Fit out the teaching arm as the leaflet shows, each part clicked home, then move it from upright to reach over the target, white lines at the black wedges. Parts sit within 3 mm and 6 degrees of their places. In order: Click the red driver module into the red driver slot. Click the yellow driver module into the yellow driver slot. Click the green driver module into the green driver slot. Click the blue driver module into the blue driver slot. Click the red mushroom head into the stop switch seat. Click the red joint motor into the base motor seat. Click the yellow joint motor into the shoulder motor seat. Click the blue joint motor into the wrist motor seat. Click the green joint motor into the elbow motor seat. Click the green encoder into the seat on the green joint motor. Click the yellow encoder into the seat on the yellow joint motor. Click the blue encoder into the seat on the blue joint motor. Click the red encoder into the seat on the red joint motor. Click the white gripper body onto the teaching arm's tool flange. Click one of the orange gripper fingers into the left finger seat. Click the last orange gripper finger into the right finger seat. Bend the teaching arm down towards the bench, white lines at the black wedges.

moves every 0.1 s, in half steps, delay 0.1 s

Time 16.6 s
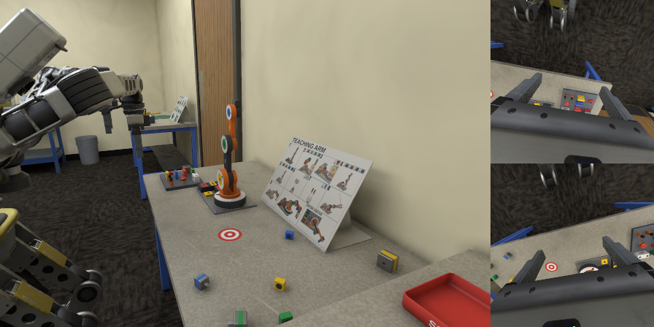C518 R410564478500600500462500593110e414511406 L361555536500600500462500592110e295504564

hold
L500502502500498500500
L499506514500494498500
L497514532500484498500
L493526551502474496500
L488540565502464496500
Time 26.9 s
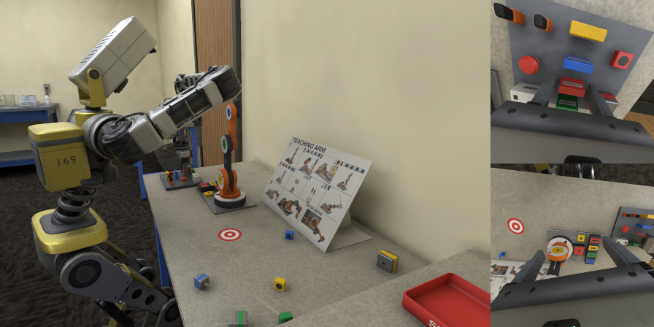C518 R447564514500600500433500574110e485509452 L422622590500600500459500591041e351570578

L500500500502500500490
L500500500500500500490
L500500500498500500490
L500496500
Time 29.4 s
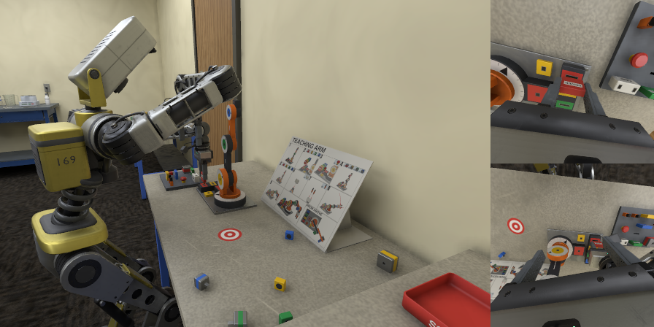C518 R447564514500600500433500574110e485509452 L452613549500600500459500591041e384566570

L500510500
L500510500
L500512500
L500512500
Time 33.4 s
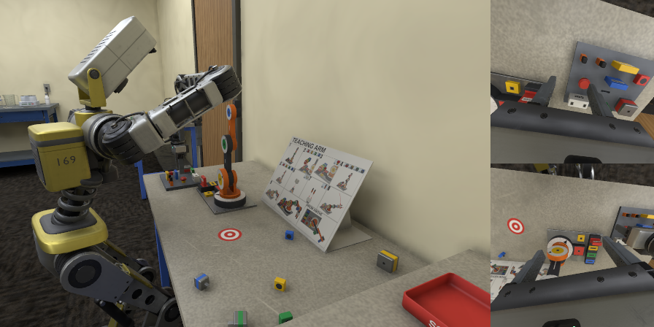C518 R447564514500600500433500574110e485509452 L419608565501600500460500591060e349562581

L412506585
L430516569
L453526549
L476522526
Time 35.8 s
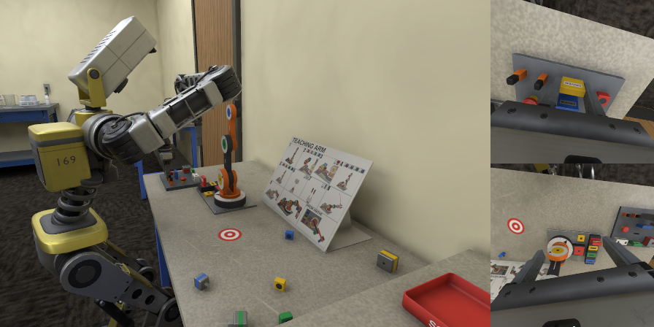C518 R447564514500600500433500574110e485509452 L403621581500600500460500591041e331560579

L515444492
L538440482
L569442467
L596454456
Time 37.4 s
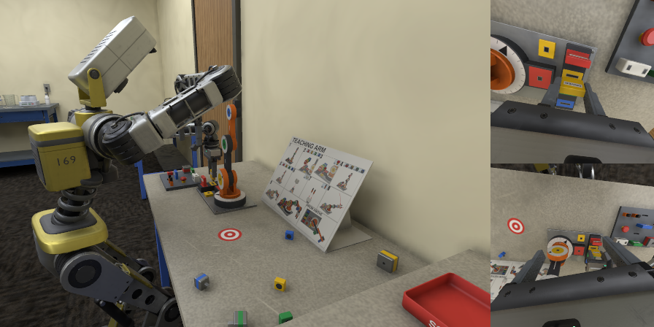C518 R447564514500600500433500574110e485509452 L462612553500600500460500591041e392563567

hold
hold
L498502500
L498506500
L500510500
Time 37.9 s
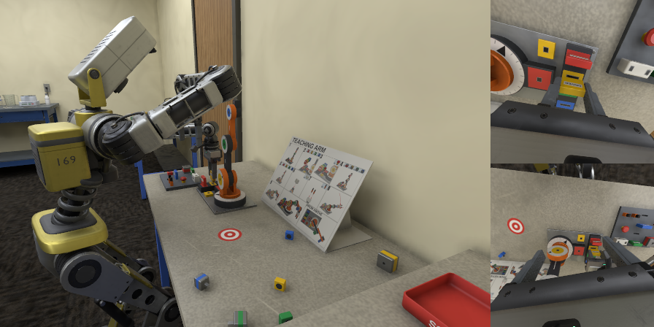C518 R447564514500600500433500574110e485509452 L462613553500600500460500591041e392564567

L500510500
L500510500
L500512500
L500512502
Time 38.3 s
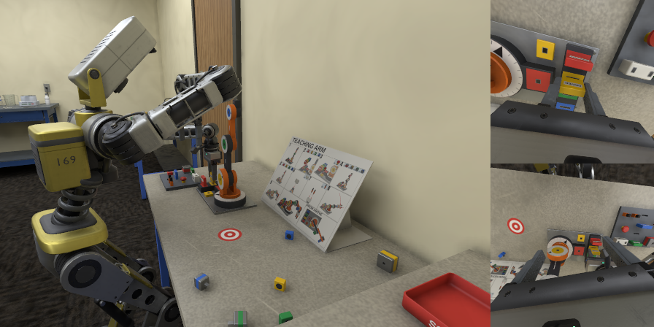C518 R447564514500600500433500574110e485509452 L462615553500600500460500591041e392564567

L500514502
L500516500
L498518500
L498520500
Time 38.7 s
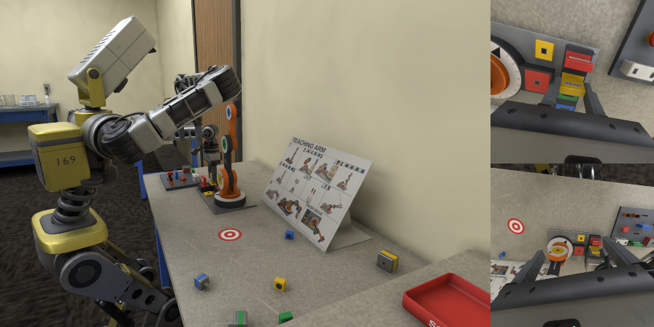C518 R447564514500600500433500574110e485509452 L462616553500600500460500591041e391565567

L498522500500500502500
L496526500
L496522500
L494526501
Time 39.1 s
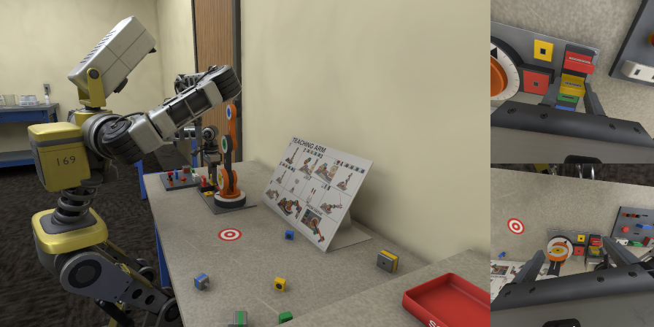C518 R447564514500600500433500574110e485509452 L462617553500600501460500591041e391565567

L494530501498500504500
hold
L492532499
hold
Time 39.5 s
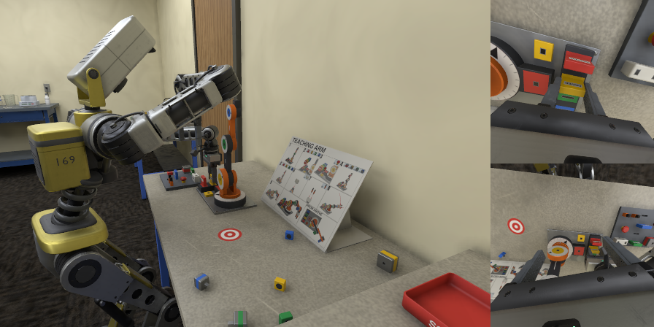C518 R447564513500600500433500574110e485509452 L462617553500600501460500592041e391565566

hold
L498512500500500502500
L500496502500500500500
L502494502
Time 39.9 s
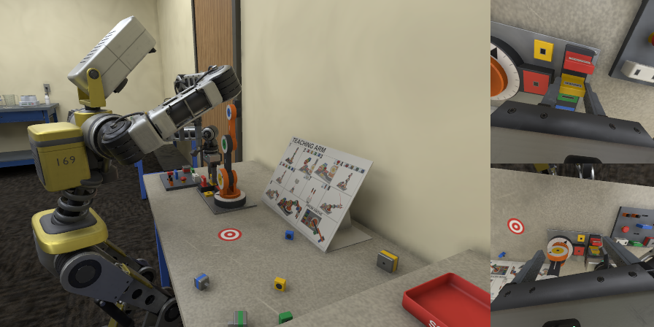C518 R447564514500600500433500574110e485509452 L462617553500600500460500592041e391565567

hold
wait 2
L500500500500500500500
hold
hold
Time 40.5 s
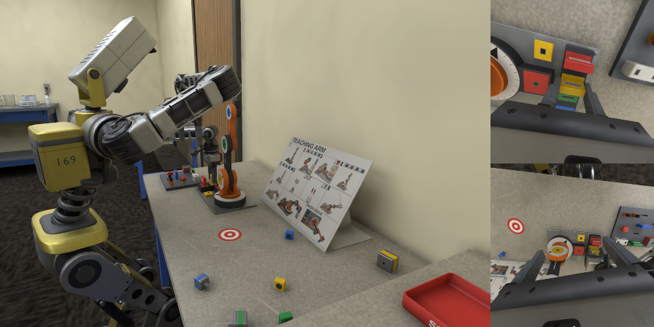C518 R447564514500600500433500574110e485509452 L462617553500600500460500592041e391565567

hold
L500500500500500500519
hold
hold
hold
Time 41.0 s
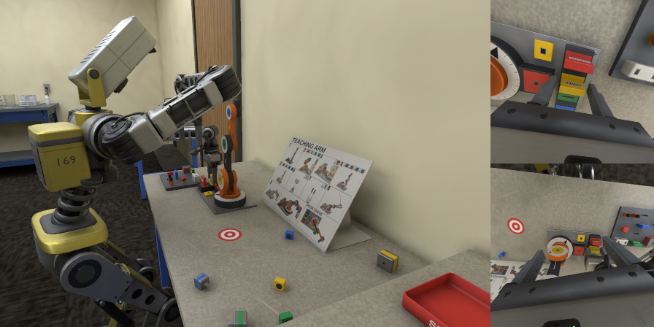C518 R447564514500600500433500574110e485509452 L462617553500600500460500592060e391565567

L500498500
L496478504502500498500
L491452513502500496500
L471444537503500494500
L450452561503500492500
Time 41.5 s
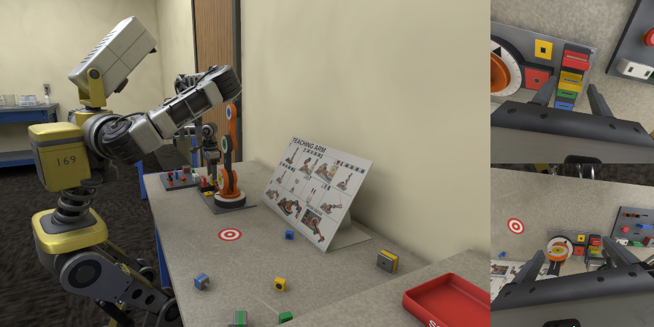C518 R447564514500600500433500574110e485509452 L461610555502600501460500592060e387561570

L435464577505500487500
L432476583505500487500
L430490585505500487500
L430504585505500487500
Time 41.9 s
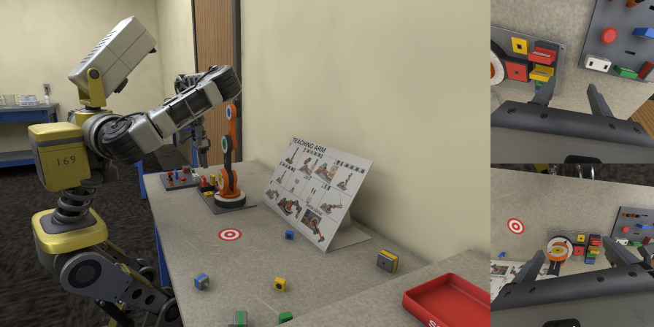C518 R447564514500600500433500574110e485509452 L447603572511599505460500591060e367559579

L430516583507500487500
L436526581507500487500
L452536563505500491500
L472540543502500496500
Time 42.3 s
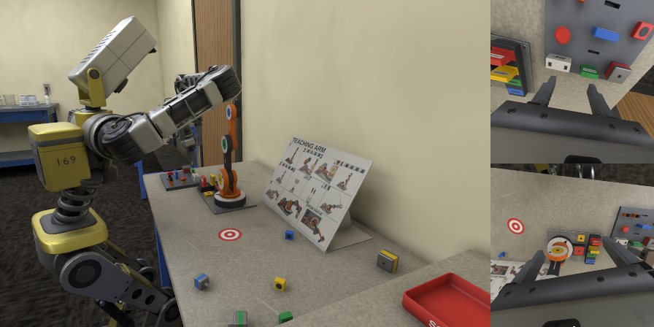C518 R447564514500600500433500574110e485509452 L432607589521597509460500591060e348560581

L490530521
L497512508
L500502500
hold
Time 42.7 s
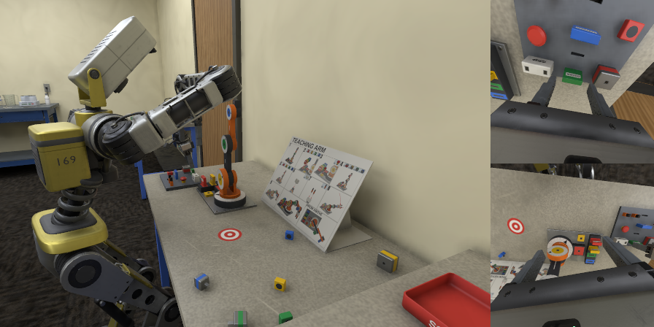C518 R447564514500600500433500574110e485509452 L430612593522597510460500592060e347561581

L500502500
L504518502
L509538505502500498500
L511546505
L508538503500500500500
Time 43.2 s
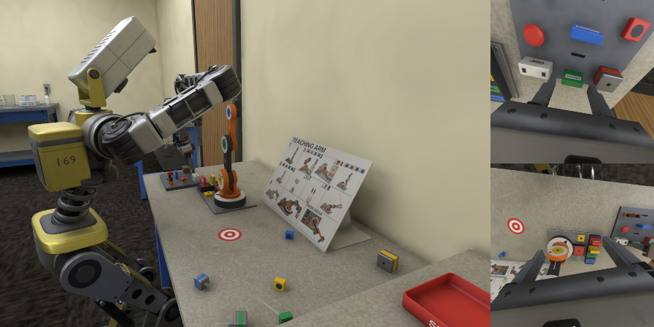C518 R447564514500600500433500574110e485509452 L431617594522597510460500592060e348564580

L504522502
hold
L500500502
hold
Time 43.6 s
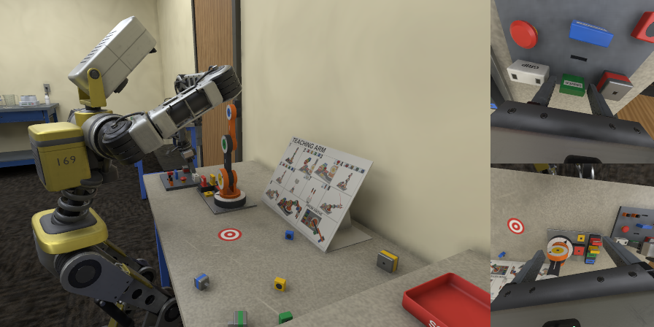C518 R447564514500600500433500574110e485509452 L432621594522597510460500592060e349565580

L500500500500500500460
L500500500500500500460
L500500500500500500460
hold
hold
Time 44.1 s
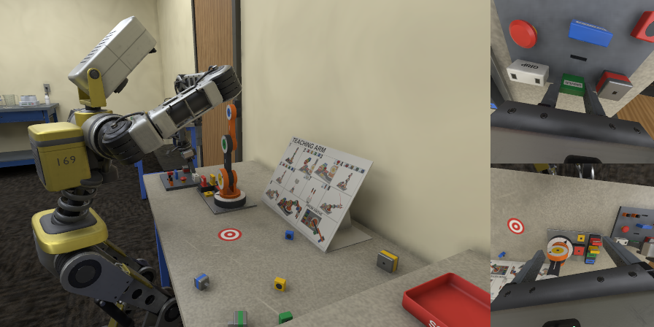C518 R447564514500600500433500574110e485509452 L432621594522597510460500592041e349565580

hold
L500498500
L500486500
L500472500
L512458499
L529452493
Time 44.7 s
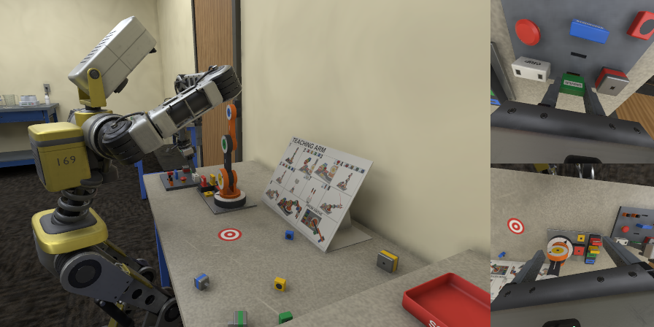C518 R447564514500600500433500574110e485509452 L433616594522597510460500592041e349563580

L558458478
L582472460
L592482437
L589486421
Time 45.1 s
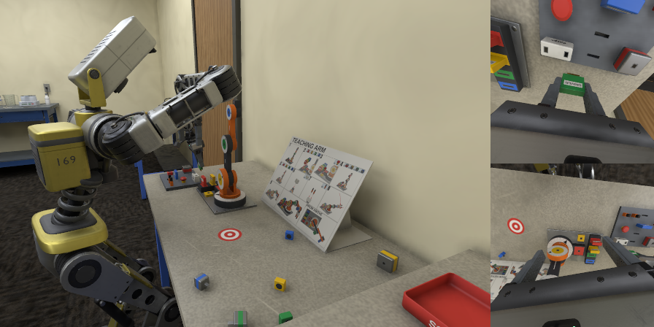C518 R447564514500600500433500574110e485509452 L449609586522597510460500592041e365562579

L582490410
L575492406
L570496411e579508464
L564500419
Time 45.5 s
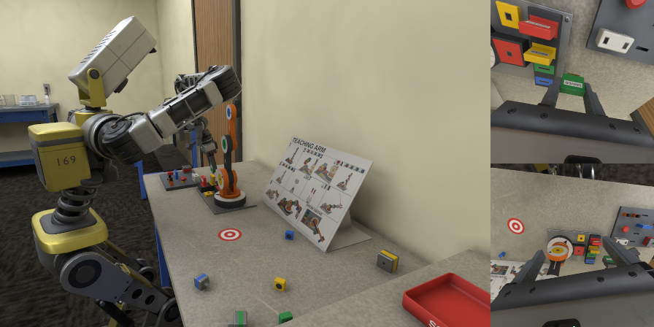C518 R447564514500600500433500574110e485509452 L465607567522597510460499592041e383562573

L546516439
L529526465
L511524485
L504510496
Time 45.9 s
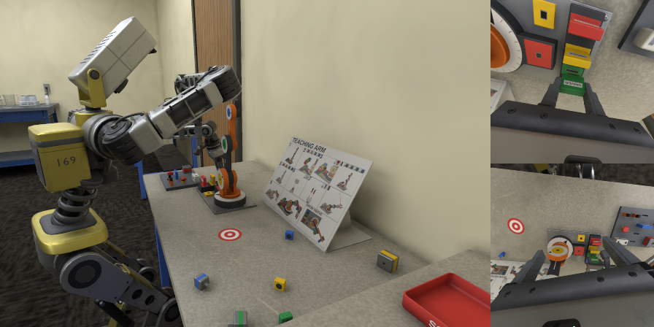C518 R447564514500600500433500574110e485509452 L472611558522597510460499592041e390564568

hold
hold
hold
L500504500
L500508500500500502500
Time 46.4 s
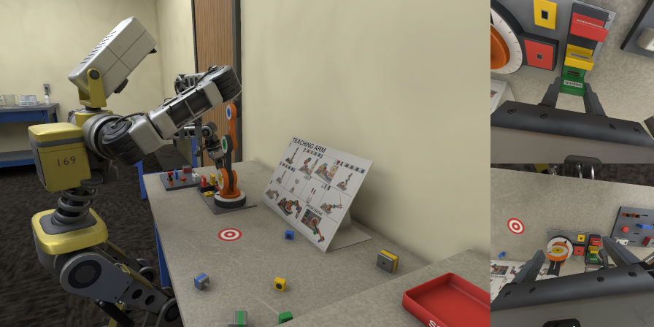C518 R447564514500600500433500574110e485509452 L473612557522597510460500592041e390564568

L500510500
L500510500
L500510500
L500510500
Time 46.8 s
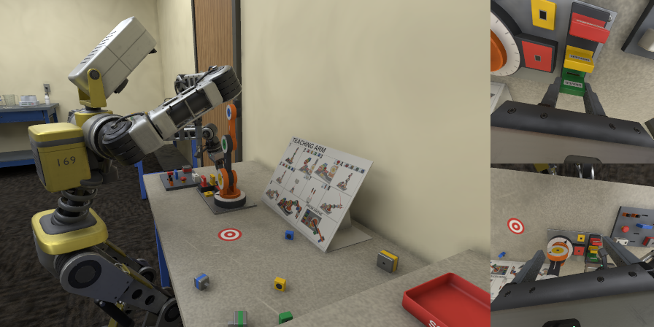C518 R447564514500600500433500574110e485509452 L473614558521597510460499592041e391565567

L500512500
L500514502
L498516500498498502500
L498518500
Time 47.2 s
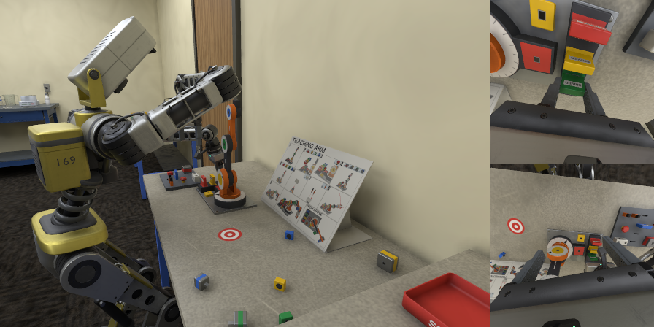C518 R447564514500600500433500574110e485509452 L473615558521597510460499591041e390566567

L496522500
L496524500
L494528501498500504500
L494524501
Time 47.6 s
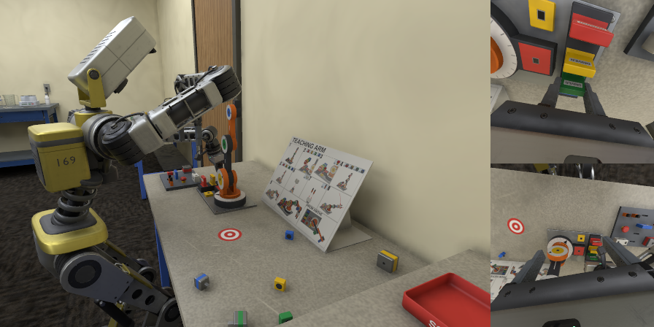C518 R447564514500600500433500574110e485509452 L473616557521597510459500591041e390566567

L492528499499500506500
L492532499
L490534499
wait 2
L496514500498500504500
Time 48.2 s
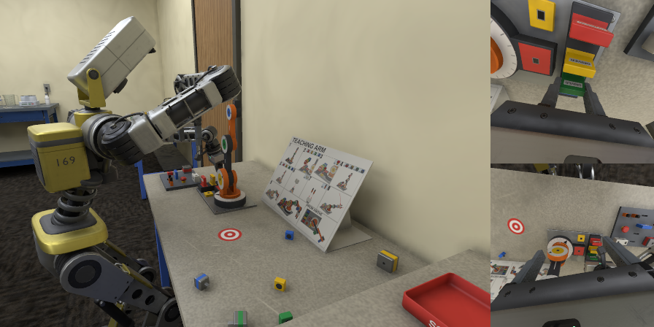C518 R447564513500600500433500574110e485509452 L472616557522597510459499591041e390566567

L500496500500500500500
L502492500
hold
hold
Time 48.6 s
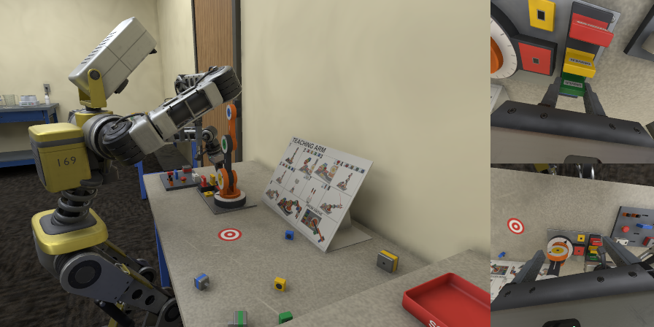C518 R447564514500600500433500574110e485509452 L473616557521597510459499591041e390566567

hold
L500500500500500500500
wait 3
L500500500500500500519
hold
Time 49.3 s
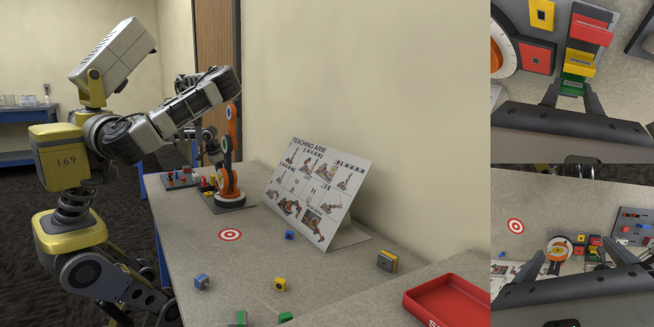C518 R447564514500600500433500574110e485509452 L473616558521597510459499591053e390566567

hold
hold
L498500500
L490480501500500498500
L476454504
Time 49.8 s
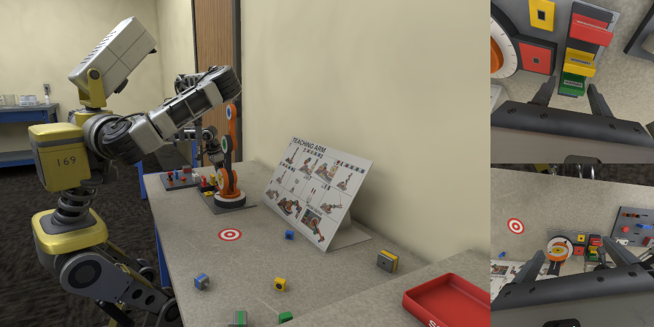C518 R447564514500600500433500574110e485509452 L472615557522597510459500591060e390565568

L449446517
L421456532
L402468544
L396476546
